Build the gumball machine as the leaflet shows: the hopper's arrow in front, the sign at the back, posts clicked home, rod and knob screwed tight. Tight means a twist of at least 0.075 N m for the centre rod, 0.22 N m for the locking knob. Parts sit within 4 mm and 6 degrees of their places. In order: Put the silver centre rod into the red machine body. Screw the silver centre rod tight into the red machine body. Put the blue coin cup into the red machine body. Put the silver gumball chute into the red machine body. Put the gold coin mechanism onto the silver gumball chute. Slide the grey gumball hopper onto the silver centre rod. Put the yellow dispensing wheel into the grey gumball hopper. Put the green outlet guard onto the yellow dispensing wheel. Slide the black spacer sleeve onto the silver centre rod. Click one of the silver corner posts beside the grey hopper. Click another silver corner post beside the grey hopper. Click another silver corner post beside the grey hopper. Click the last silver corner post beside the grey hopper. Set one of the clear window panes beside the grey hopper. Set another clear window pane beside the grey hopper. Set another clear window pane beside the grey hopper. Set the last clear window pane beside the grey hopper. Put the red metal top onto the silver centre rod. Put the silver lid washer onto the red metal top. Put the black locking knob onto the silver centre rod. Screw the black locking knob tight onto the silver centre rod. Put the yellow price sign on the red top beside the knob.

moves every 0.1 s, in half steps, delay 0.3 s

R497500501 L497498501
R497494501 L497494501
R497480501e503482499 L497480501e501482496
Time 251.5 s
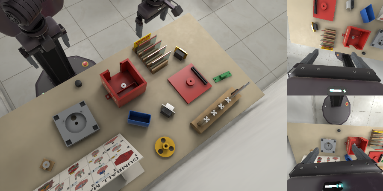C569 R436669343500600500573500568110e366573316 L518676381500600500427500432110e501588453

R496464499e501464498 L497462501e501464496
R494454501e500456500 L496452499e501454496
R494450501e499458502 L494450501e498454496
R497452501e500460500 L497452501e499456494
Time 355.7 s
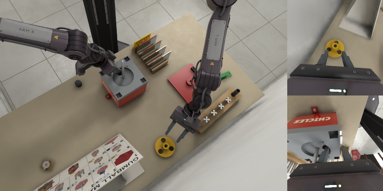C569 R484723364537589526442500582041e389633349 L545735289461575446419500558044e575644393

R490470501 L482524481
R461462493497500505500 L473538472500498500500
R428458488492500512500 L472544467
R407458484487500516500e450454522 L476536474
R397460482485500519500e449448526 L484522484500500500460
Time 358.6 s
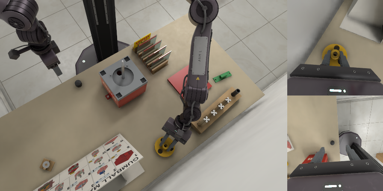C569 R426703352501600500442501582070e359609368 L538747280461575446418500558027e561654384

L473450516500504500500
L452440528501508498500
L438434538501512498500
L431434543501516498500e524456511
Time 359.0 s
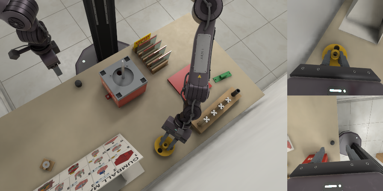C569 R426704351500600500442500582070e359609368 L536741281461575446419500559027e565649386

L430434547501518498500e519454508
L434434552504518498500
L439434555503520499500
L443432560501522498500
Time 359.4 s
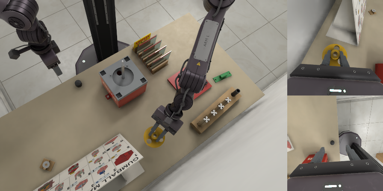C569 R426703352501600500442500582070e359609368 L521726290457576451426501567027e572639389

L448432564501522498500
L451430566502522501500
L455430568502524501500e515466517
L456430569502524501500e515464517
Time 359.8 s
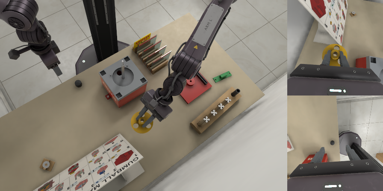C569 R426703352501600500442500582070e359609368 L508712303451577460437501578027e577631394

L460432572502522501500e516468520
L463432574501522503500e513470523
L471432577501520503500
L476432580499520502500
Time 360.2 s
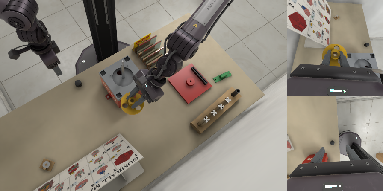C569 R426703352501600500442501582070e359609368 L499696318445577469451500587027e581624399

L479432582498520503500
L485438584499518504500
L491458583501514503500
L493484579501510503500
